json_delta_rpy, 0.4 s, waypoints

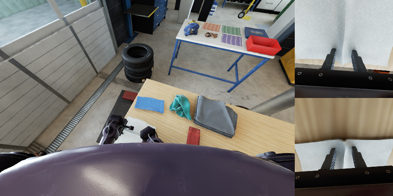R 239 -1 816, 0 0 -100, -93 36 0, 37. L 313 180 816, 0 0 -100, -93 37 0, 36. Base. Head 0 58. Camera 120 0 1581, 53 0 -85, 0 -100 0

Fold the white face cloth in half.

{"right": {"position": {"x": -0.2, "y": -0.9, "z": -3.4}, "grip": 0.23}, "left": {"position": {"x": -1.0, "y": 0.1, "z": -2.7}, "grip": 0.22}, "base": {"forward": 0.0, "left": -0.1, "turn_left": 0.0}}
